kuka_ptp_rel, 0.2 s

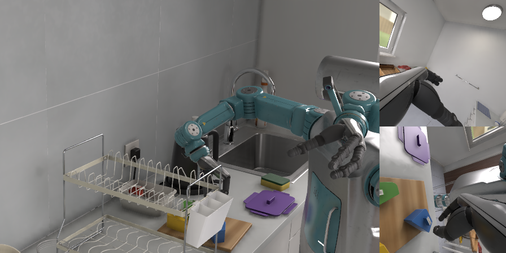R joints 99 68 -105 104 -51 86 32, 361 -276 129, 15 44 -88, -98 20 -7, 6, tips 16 31 124, 16 62 126, 6 43 74. L joints 31 131 10 130 -116 92 -20, 387 478 564, 89 30 -34, 27 -95 -13, 96, tips 15 12 123, 21 -106 124, 4 -106 125. Torso joints 328. Base. Camera 816 1446 956, -20 -93 -32, -98 19 5

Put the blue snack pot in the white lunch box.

R: PTP_REL {A1 -3.92, A2 0.82, A3 -0.35, A4 0.61, A5 2.67, A6 -4.41, A7 -2.11}
